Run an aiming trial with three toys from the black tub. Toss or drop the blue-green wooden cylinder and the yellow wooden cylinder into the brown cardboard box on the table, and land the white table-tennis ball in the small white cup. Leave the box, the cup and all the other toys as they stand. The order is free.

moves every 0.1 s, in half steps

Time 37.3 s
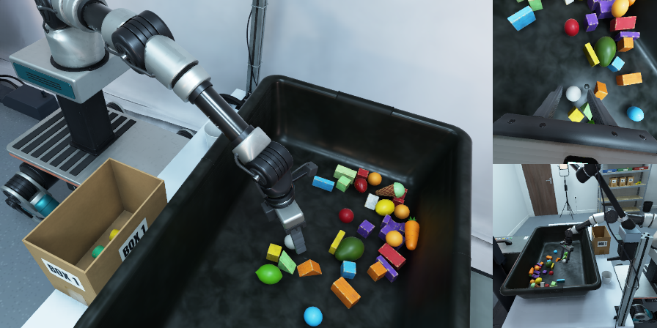C546 R541699378532595501532490406062e453596425

R500526500
hold
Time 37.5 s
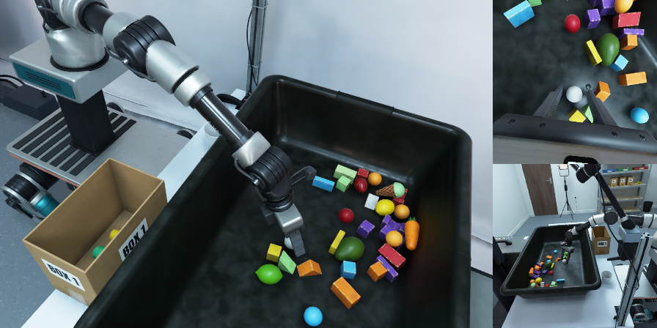C546 R541702377532595501532489406062e453598425

hold
R500502500500500500468
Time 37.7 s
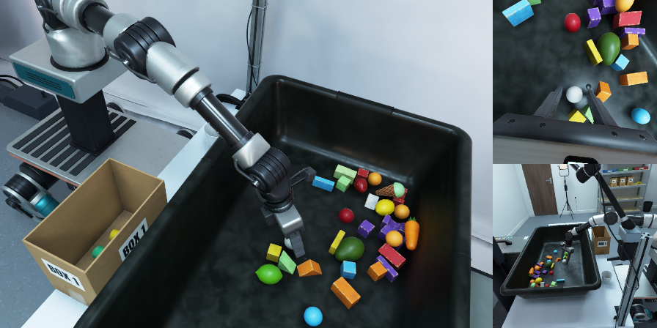C546 R541702377533595500532489406062e454598425

hold
hold
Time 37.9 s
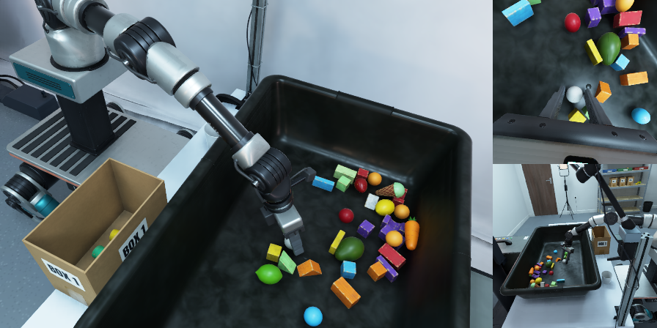C546 R541702378532595501532489406039e454598425

hold
hold
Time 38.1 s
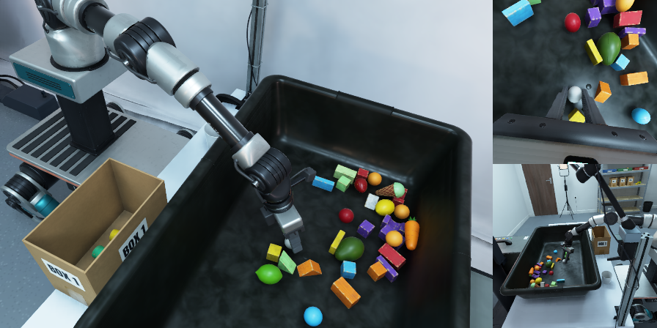C546 R541702378532595501532489406034e454598425

R500500500500500500494
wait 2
R500480500500500500506
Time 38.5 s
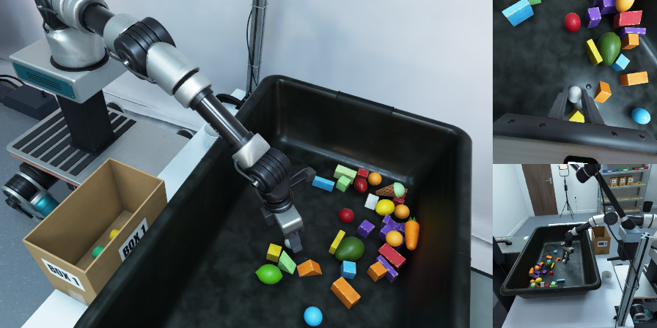C546 R541702378532595501532489406032e454598425

R500458500
R498422501500502500500
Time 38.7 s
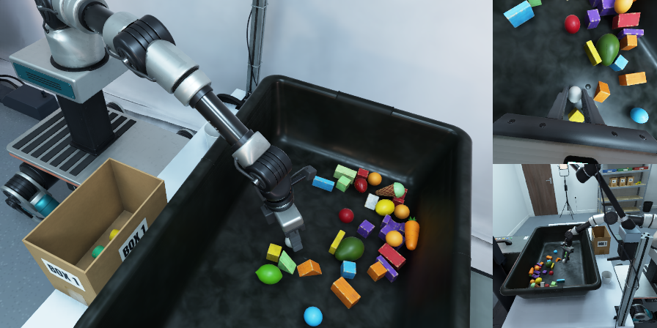C546 R541700378533595500532489406032e453596425

R496396506501502502500
R491376515502504504500
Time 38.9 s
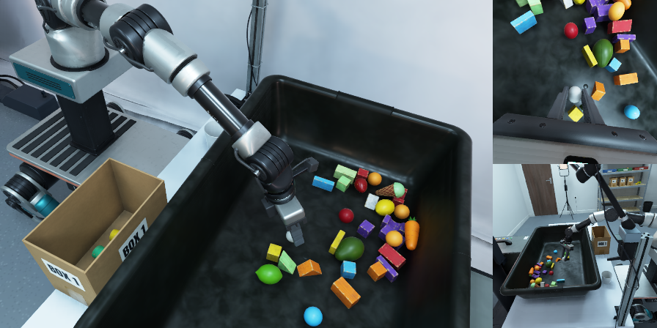C546 R541692378533595500532489406032e452590425

R485368526
R476368542502504506500
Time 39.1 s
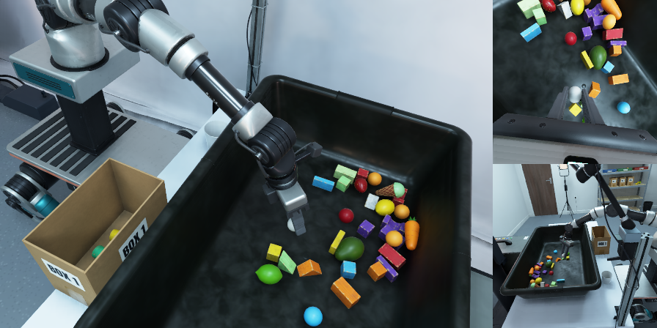C546 R540682379532595500531490405032e451581426

R468372554502506506500
R462378565503506507500
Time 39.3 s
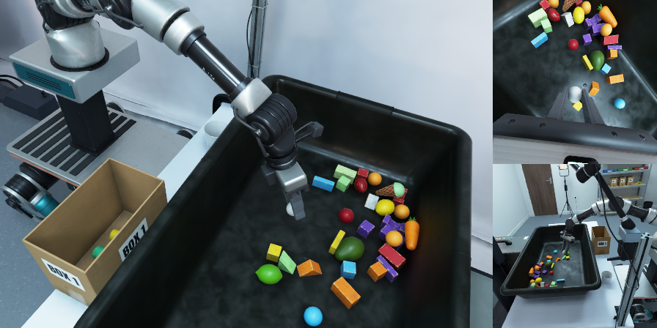C546 R538671383531595500529490405032e448570429

R457384574503506507500
R452392583503506507500
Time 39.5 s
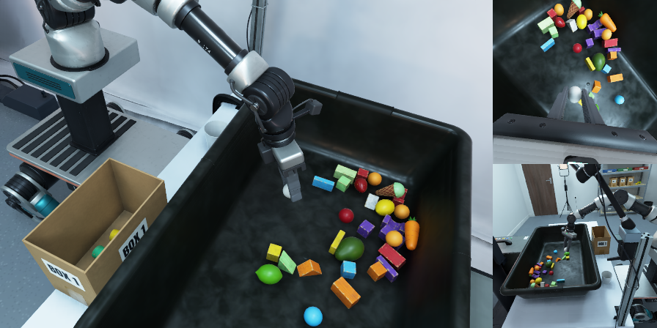C546 R535661389529596500528491404032e445560433

R447400591503508507500
R444412599503508507500
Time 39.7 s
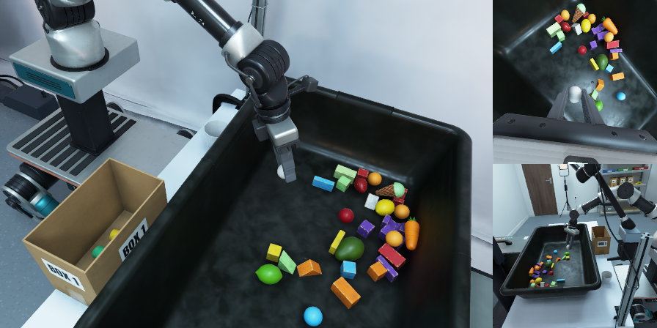C546 R530653396528596500526492404032e441550438

R440424607504508509500
R437440615504508509500
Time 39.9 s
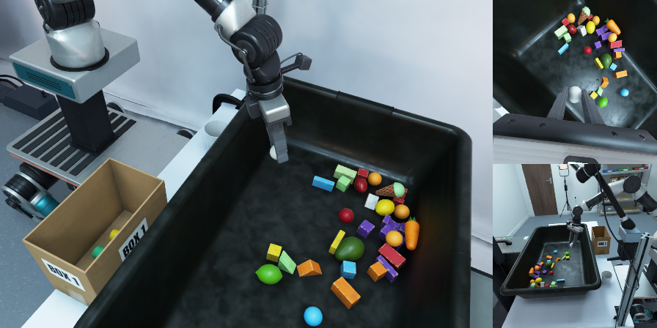C546 R526646404526597499524493403032e437542444

R433454621504508509500
R430470624504508509500
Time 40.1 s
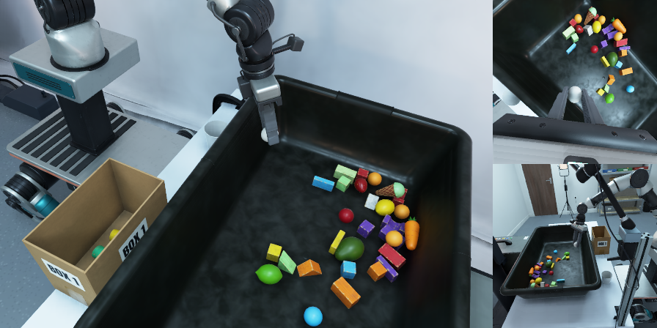C546 R520642413524597499521494402032e433535451

R429482627504508509500
R429492627504508509500
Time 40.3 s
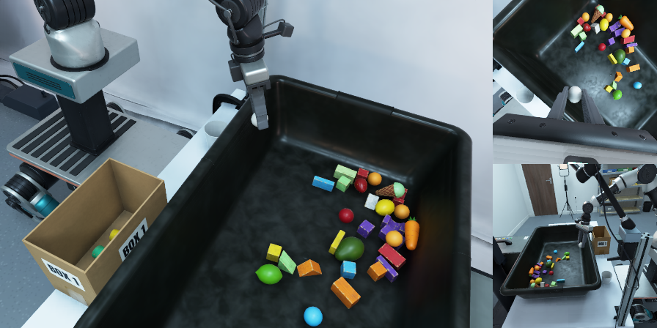C546 R515640423522598500519495402032e429529457

R430498629503508507500
R427508627503508507500
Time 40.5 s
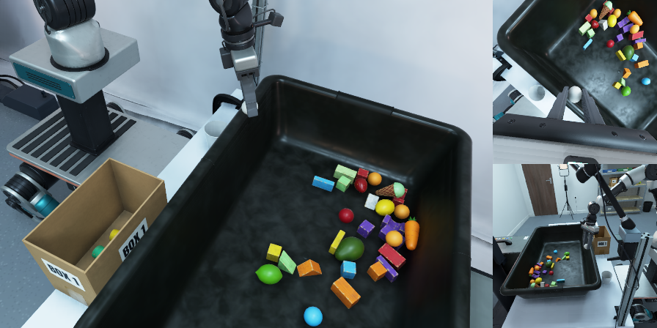C546 R509640434520598500517496401032e425525463

R429518627501508508500
R431536622503508507500
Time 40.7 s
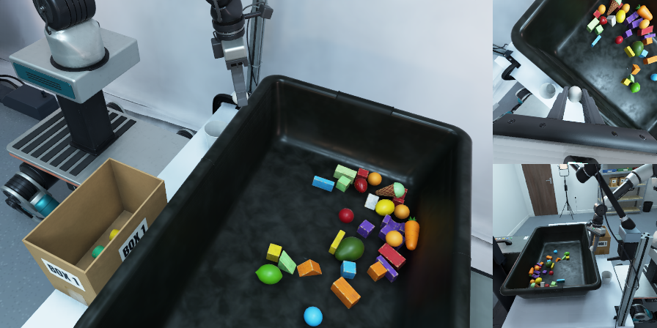C546 R503641444518598500514497401032e421522469

R435554616503506507500
R444580599503506507500
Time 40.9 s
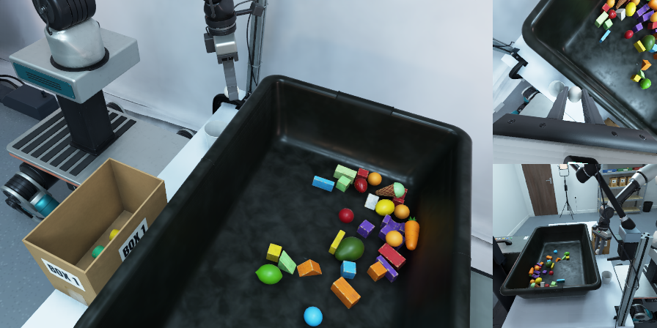C546 R499643451517599499513497401032e419521473

R454600582503506507500
R464620560503506507500
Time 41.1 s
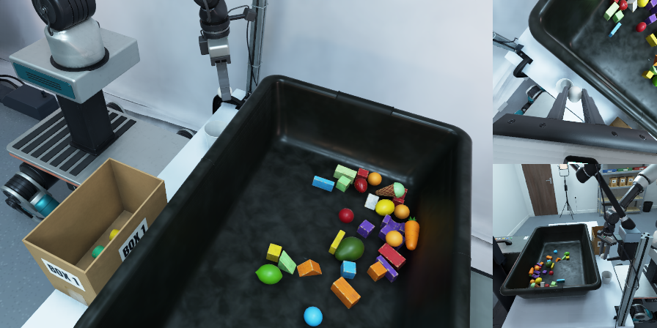C546 R494652461514599500511498401032e421521474

R473630546502506506500
R481630532502506504500
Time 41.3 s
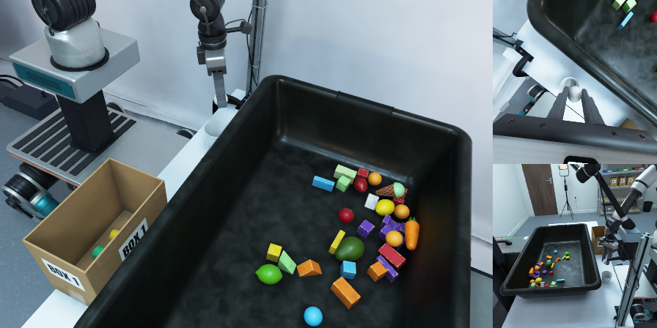C546 R491662465512599501509500400032e427524473

R488622522502506504500
R492598512
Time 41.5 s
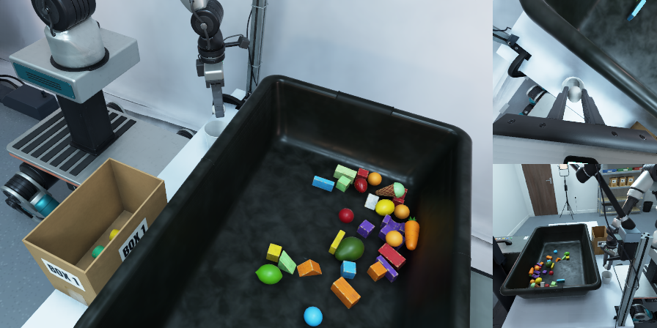C546 R490673467511599501507500400032e434528472

R496572506
R497544503
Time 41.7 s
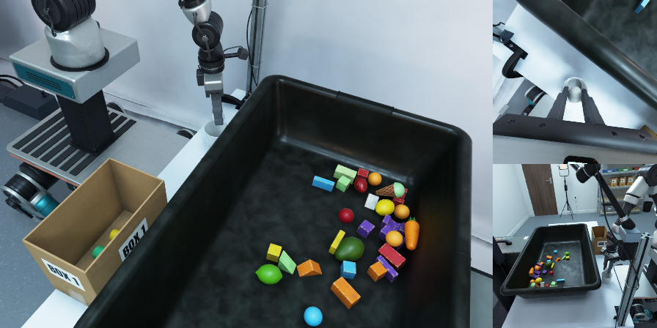C546 R489679468510599501507500400032e440531471

R498526501
R500514500
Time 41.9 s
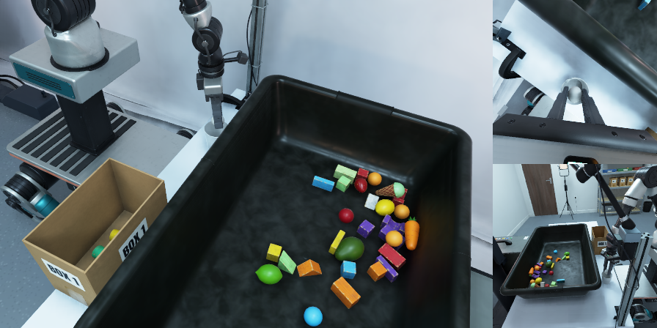C546 R489682468510599501506500400032e442533471

hold
hold
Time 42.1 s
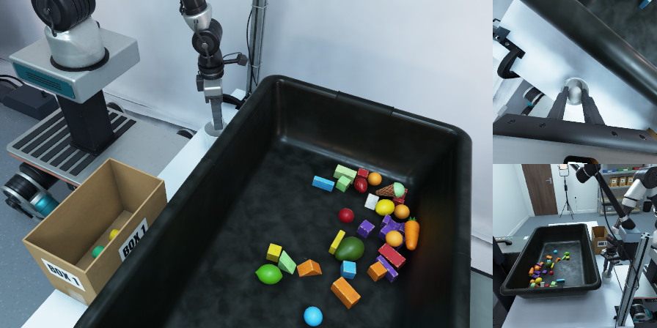C546 R489683468510599501506500400032e443533471

R500500500
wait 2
R500500500500500500519
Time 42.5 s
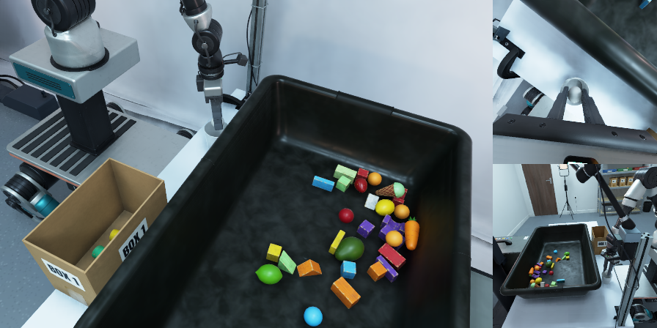C546 R489683468510599501506500400032e443533471

hold
hold
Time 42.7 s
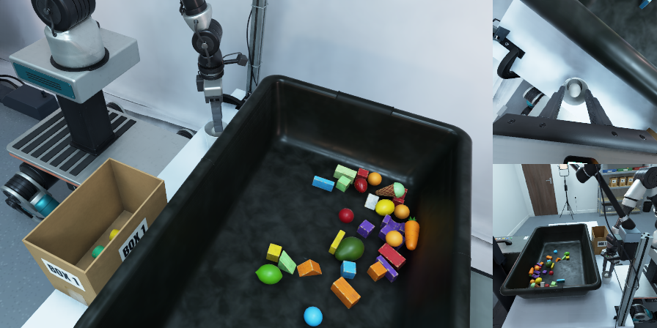C546 R489683468510599501506500400051e443533471

hold
R500490500
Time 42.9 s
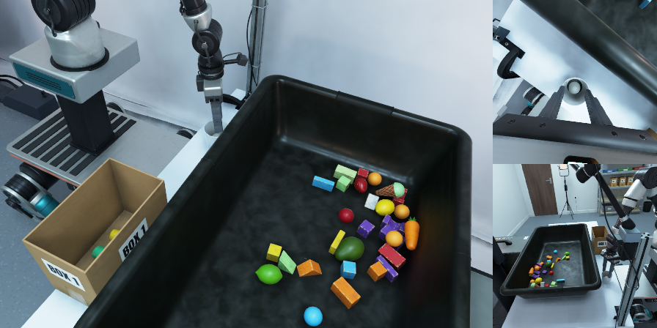C546 R489683468510599501506500400051e443533471

R500476500
R500450500500500500508
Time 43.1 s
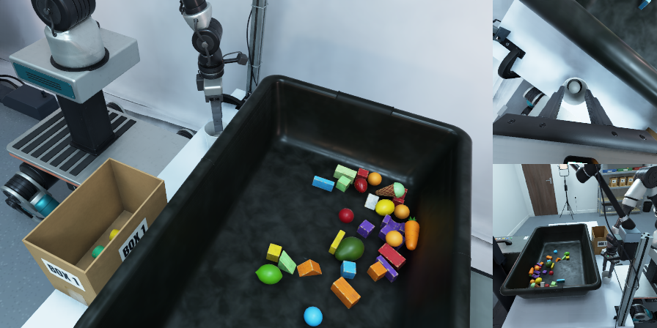C546 R489682468510599501506500400051e442533471

R500422500
R500398500500500500508
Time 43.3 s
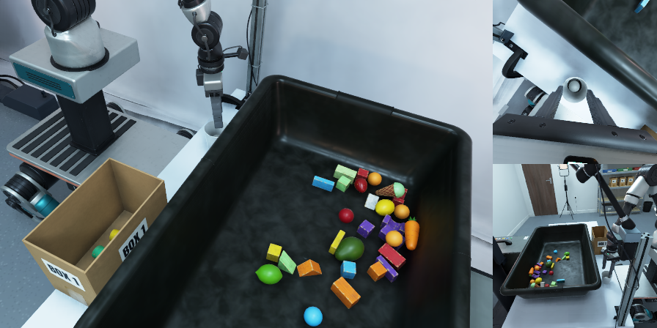C546 R489676468511599501506500400059e437530471

R500388500
R500396500500500500503
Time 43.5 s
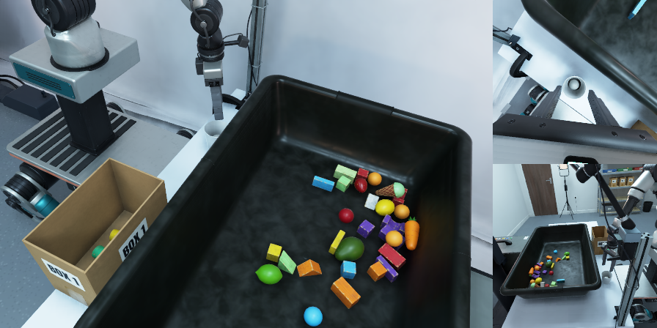C546 R489667468511599501506500400067e430525473

R498414501
R498442501
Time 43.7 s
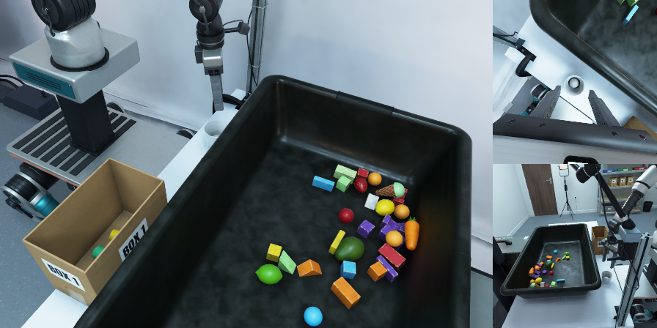C546 R489660468511599501506500400070e424522475

R500468500
hold
